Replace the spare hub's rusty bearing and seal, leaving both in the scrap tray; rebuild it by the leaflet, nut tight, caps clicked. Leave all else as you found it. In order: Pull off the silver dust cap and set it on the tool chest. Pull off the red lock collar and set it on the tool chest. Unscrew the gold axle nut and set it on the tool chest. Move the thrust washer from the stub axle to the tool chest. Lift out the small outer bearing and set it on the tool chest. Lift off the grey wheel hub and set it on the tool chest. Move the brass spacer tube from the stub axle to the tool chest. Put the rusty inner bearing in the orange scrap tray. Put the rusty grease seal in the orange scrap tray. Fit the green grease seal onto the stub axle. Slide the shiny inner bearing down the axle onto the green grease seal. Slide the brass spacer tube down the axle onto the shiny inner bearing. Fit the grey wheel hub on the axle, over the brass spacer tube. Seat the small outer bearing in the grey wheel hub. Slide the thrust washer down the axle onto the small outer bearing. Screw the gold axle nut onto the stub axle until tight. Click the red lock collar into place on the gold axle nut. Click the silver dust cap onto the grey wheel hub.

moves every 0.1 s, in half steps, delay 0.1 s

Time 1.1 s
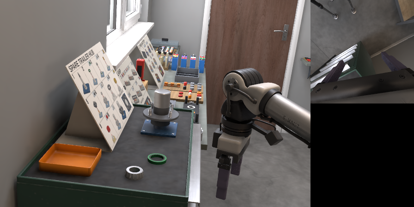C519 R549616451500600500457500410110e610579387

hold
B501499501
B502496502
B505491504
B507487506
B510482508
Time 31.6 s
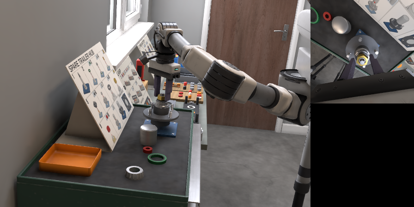C519 R515613592500600500449500586042e548574509

R500502500500630500500e496510500
R500500500500630500500e502494500
R500498500500630500500
R500500500500628500500e502496500
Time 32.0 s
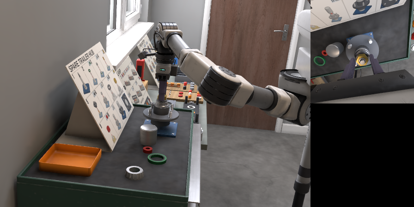C519 R515613592500600500536500593042e548575510

R500502500500630500500e500502500
R500500500500630500500e504490500
R500498500502630500500e498504500
R500500500500628500500e502494500
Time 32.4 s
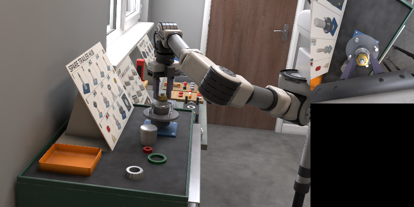C519 R515613592500600500591500540042e548575510

R500502500500630500500e498504500
R500500500500630500500e502496500
R500500500500630500500e498506500
R500500500500630500500e502496500
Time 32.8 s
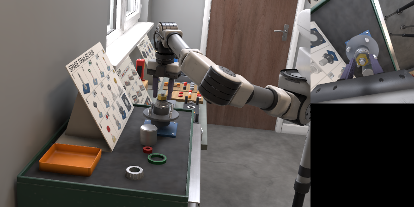C519 R515613592500600500583500444042e548575510

R500500500500630500500e500500500
R500500500500628500500e498504500
R500500500500630500500e500500500
R500500500500626500500e498504500
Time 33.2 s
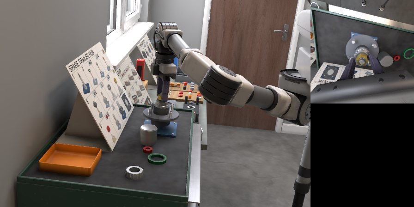C519 R515613592500600500508500400042e548575510

R500500500500610500500e504492500
R500500500500586500460
R500500500500554500460e502496500
R500500500500526500460
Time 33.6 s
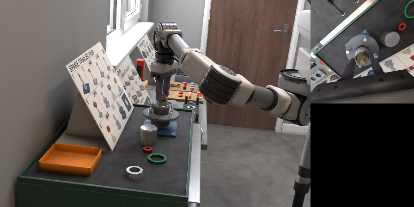C519 R515613592500600500442500419042e548575510

R500500500
hold
R500500500500500500469
hold
